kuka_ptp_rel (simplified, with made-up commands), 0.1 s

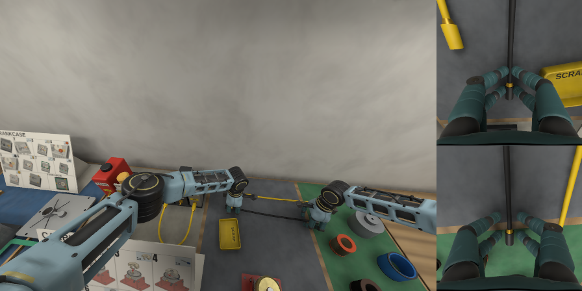R joints 84 70 -123 97 82 -51 40, 404 -389 17, 0 1 -100, 98 -17 0, 24, tips 19 -20 131, 19 20 131, -19 20 131, -19 -21 131. L joints 68 -5 -103 57 77 -69 58, 458 -66 16, 0 -1 -100, -99 15 0, 2, tips 19 10 132, 19 -8 132, -19 -12 130, -19 13 130. Torso joints 819. Base. Camera 138 -2 677, 75 1 -66, 1 -100 0

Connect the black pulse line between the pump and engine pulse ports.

R: GRIP(15.7)
R: SET_thumb({thumb_x 0.0, thumb_y 2.0, thumb_z 0.0})
R: SET_index({index_x 0.0, index_y -1.6, index_z 0.1})
R: SET_middle({middle_x 0.0, middle_y -1.6, middle_z 0.1})
R: SET_ring({ring_x 0.0, ring_y 1.0, ring_z 0.0})
L: GRIP(0.0)
